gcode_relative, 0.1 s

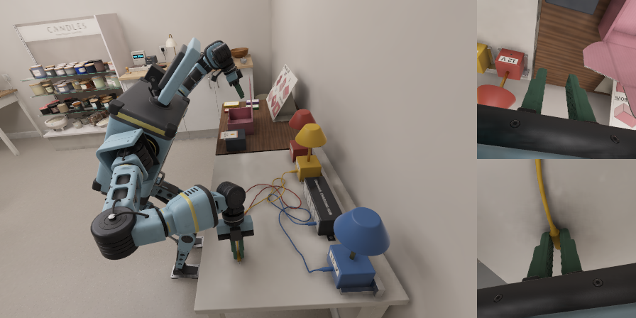R 431 -507 815, 2 -36 -93, 99 10 -2, 11. L 482 170 1102, 35 1 -93, 0 100 1, 26. Base. Camera 488 -927 1484, -4 82 -57, 100 -1 -9

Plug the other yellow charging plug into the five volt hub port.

T1 G91 G1 X1.3 Y1.7 Z10.0 A0.0 B0.0 C1.5 S0.0
